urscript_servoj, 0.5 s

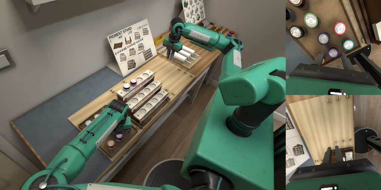R joints 113 83 -95 113 -80 105 -48, 451 -480 220, 0 1 -100, -98 20 0, 14. L joints 100 29 -106 117 93 -77 34, 469 68 64, 0 0 -100, -79 -61 0, 56. Torso joints 541. Camera 217 407 832, 27 -62 -74, -87 -48 8
servoj([1.9753, 1.4532, -1.6501, 1.9709, -1.3969, 1.8406, -0.8313]) # right
rq_move(223) # right
servoj([1.7465, 0.5064, -1.8433, 2.0446, 1.6215, -1.3363, 0.5958]) # left
rq_move(125) # left
set_torso([0.541])

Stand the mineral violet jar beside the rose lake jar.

servoj([1.7167, 0.5023, -1.8611, 2.0397, 1.5824, -1.3182, 0.6019]) # left
